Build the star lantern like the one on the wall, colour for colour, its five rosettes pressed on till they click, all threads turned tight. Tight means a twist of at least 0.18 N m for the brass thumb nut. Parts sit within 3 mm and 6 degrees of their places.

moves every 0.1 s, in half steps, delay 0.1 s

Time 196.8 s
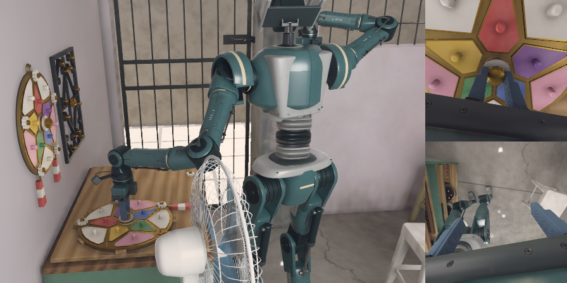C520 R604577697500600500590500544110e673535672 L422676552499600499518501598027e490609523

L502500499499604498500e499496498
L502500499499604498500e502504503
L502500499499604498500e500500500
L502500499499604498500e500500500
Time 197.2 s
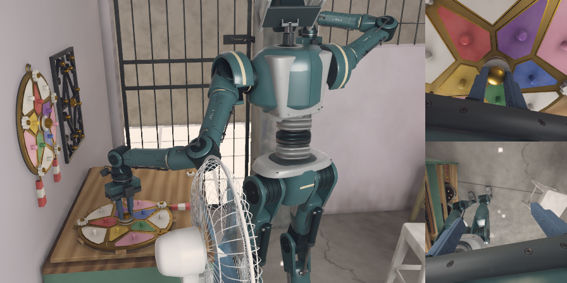C520 R603577697500600500590499544110e673534672 L422676552500600499582501557027e490609523

L500500497499604498500e498496497
L500500497500604500500e499496498
L500500497500598500500e502506503
L500500497499560498500e504510505
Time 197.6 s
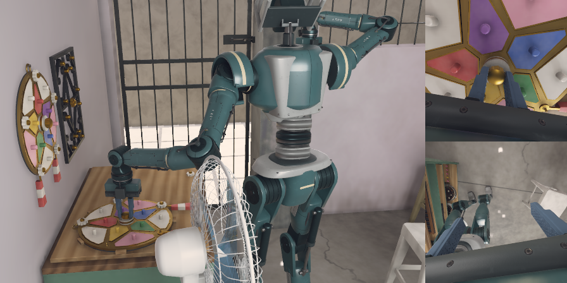C520 R604577697500600500590500544110e673534672 L422676552499600499599500483027e490608523

L499498498499522498500
hold
hold
L499500498498510501490
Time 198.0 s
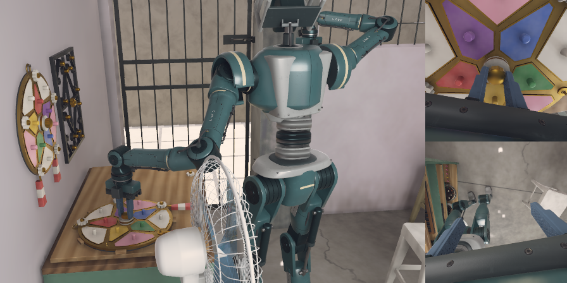C520 R604577697500600500590499544110e673535672 L422676552500600499590500457027e491609523

L499500498498522501500
L499498498500528500500
L499498498500528500500
L499500498500528500500e502504503
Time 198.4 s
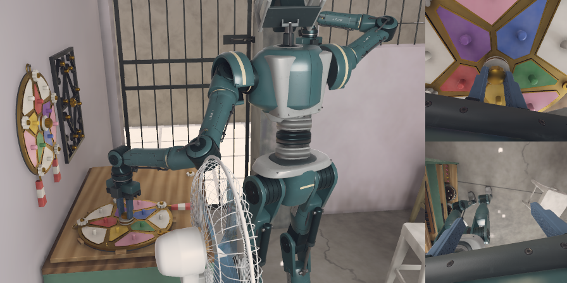C520 R604577697500600500590500544110e673535672 L422676552500600499585500448026e490608522

L499500498500528500500e507516510
L499500498500528500500
L499500498498530501500
L499500498498530501500e496492495
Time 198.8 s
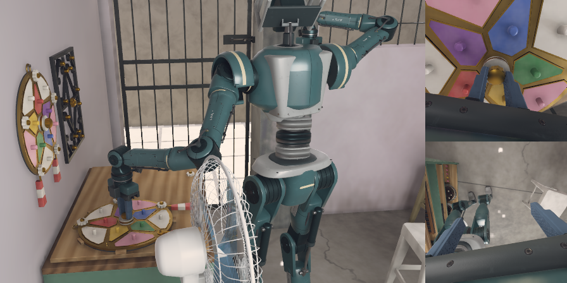C520 R604577697500600500590500544110e673534672 L422676552500600499571500430027e491609523

L500500500500528500500e501504502
L501500502499518498500
hold
hold
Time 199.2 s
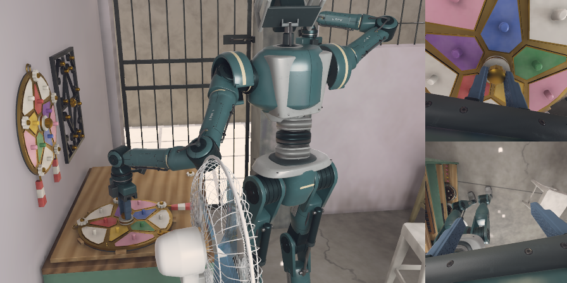C520 R604577697500600500590500544110e673534672 L422676552500600499558499419027e490608523

hold
hold
L503500500
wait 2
L503500500502514499500
L503500500502524499500e500496497
L502500499500528500500e502504503
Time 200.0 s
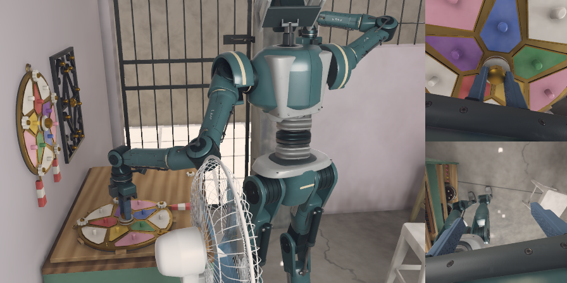C520 R603577697500600500590499544110e673534672 L422676552500600499555499416027e490608523

L502500499500528500500e506512508
L502500499500518500500
hold
hold
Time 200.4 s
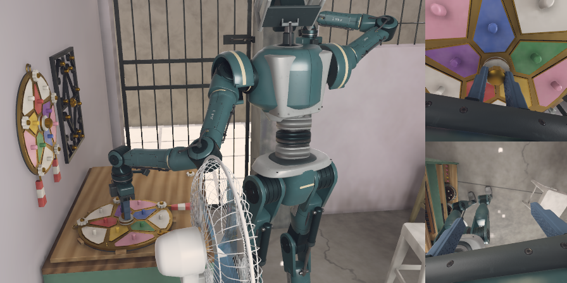C520 R604577697500600500590499544110e673534672 L422676552500600499540500408027e491609523

L500500500499512498500
L500500500499524498500
L499500498500528500500
L500500500500526500500e499494496
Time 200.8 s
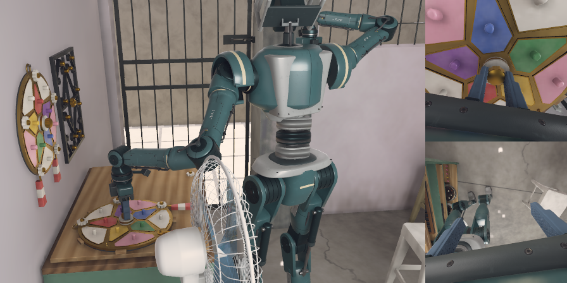C520 R604577697500600500590500544110e673534672 L422676552500600499531499405027e490608523

L500500500500518500500
hold
hold
L502500499500502500510
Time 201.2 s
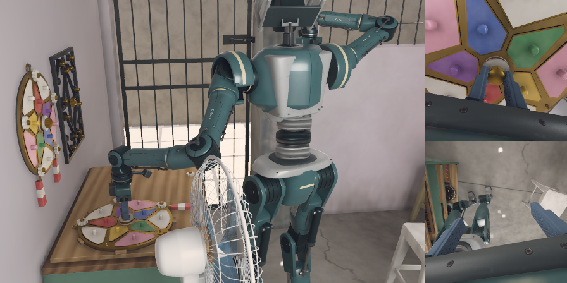C520 R604577697500600500590500544110e673534672 L422676552500600499519499402026e490607522

hold
hold
hold
hold
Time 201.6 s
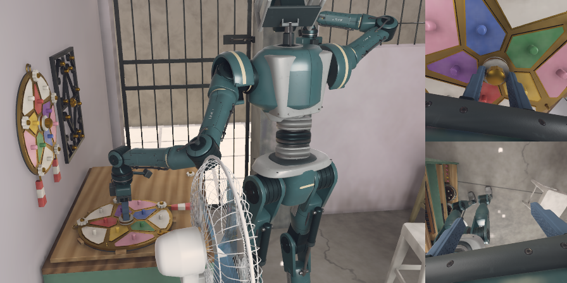C520 R604577697500600500590499544110e673534672 L422677552500600499519499402036e490607522

hold
L500490500
L500478503
L505468516e504506502
L514466532500498500500e508522511
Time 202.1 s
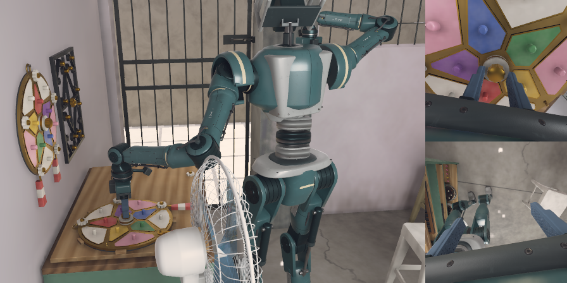C520 R604577697500600500590499544110e673534672 L422674552500600499519499402036e490606522

L523474562500494500500e505528516
L534484591500492500508e495526521
L542494608500492500500e487528527
L544500614500492500500e479532532
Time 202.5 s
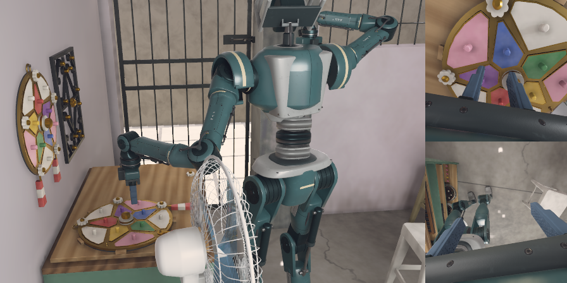C520 R604577697500600500590499544110e673534672 L428668568499600499523499403042e491611525

L543500617500492500500e472536540
L544500619502490499500e464532546
L545500620502490499500e445514543
L544500619502492499500e426498541
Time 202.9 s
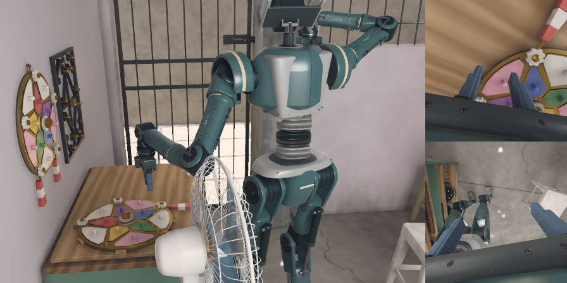C520 R604577697500600500590499544110e673534672 L438669594499600499530499404044e485618533

L544500619502492499500e424500555
L545500620502490499500e426504571
L547498619502490499500e430506583
L547500619502492499500e438510595
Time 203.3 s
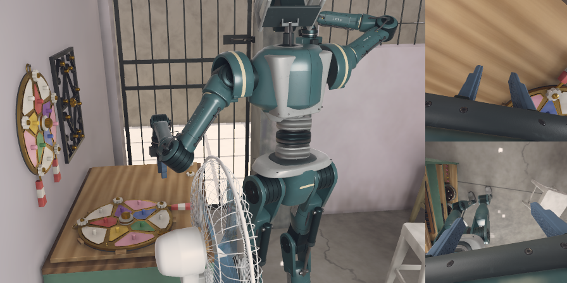C520 R604577697500600500590499544110e673534672 L446668616499600499535499406044e469619545

L545500620502492499500e448512605
L545500620502492499500e460510611
L545502620502492499500e473510616
L545506620503490498500e487508618
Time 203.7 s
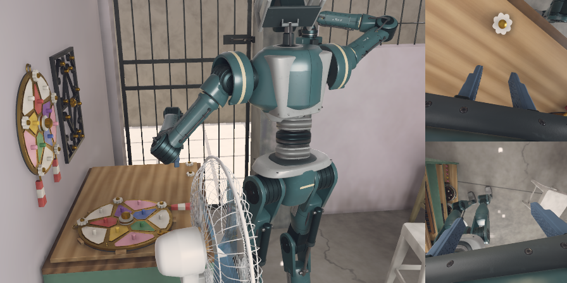C520 R604577697500600500590499544110e673534672 L457668645498600499541499409044e458621568

L545514620503490498500e504512618
L546522617502492499500e513506617
L540528599502494499500e522504598
L530530579502494499500
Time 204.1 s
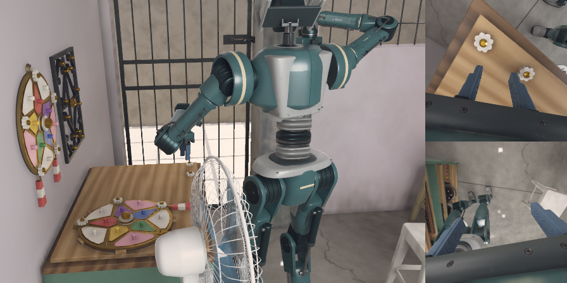C520 R604577697500600500590499544110e673534672 L467672670499600499548500412044e457623594

L520526547
L508518521
hold
hold
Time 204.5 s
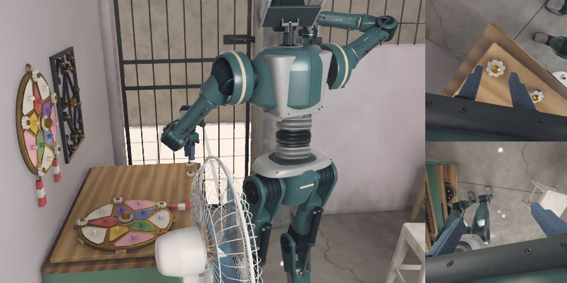C520 R604577697500600500590499544110e673534672 L470677679499600499549500413044e462624605

hold
L500514500500506500500
L499526498500510500500
L499530498
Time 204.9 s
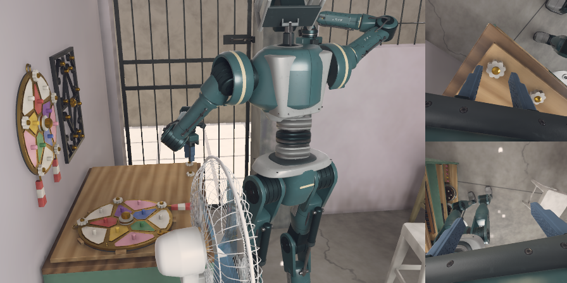C520 R604577697500600500590500544110e673534672 L470679679499600500547500412044e462624605

L497528500500502500500
L501520502
L500512500
L500504500
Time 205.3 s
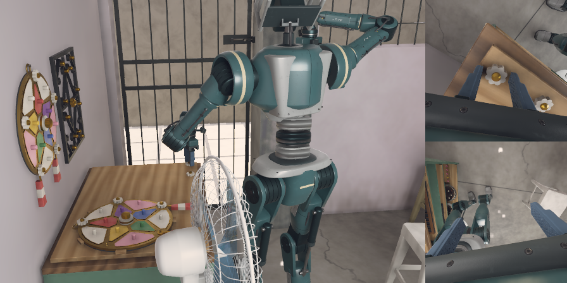C520 R604577697500600500590500544110e673534672 L470684679499600500545500411044e463625604

hold
L500500500500500500460
L500500500500500500460
L500500500500500500460
